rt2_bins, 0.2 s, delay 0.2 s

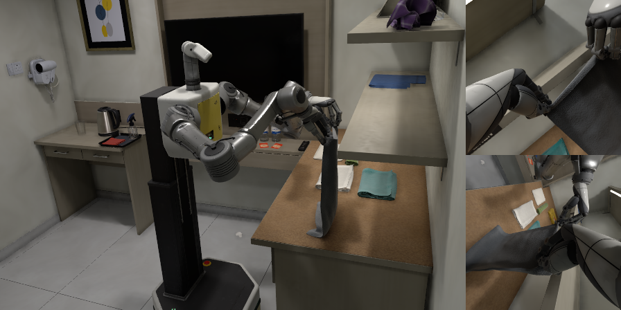R 633 -111 365, 56 -1 -83, -8 99 -7, 0, tips 19 51 131, 26 58 135, 5 59 135, -11 53 131. L 636 93 367, 50 -11 -86, -84 19 -52, 0, tips 18 -45 135, 26 -57 136, 6 -59 135, -11 -51 131. Base. Camera 884 -1544 887, -37 86 -36, 93 37 -7

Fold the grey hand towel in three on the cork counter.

0 129 128 111 131 122 124 254 128 128 128 128 128 128 128 128 128 128 128 128 129 128 111 128 125 128 255 128 128 128 128 128 128 128 128 128 128 128 128 128 128 128
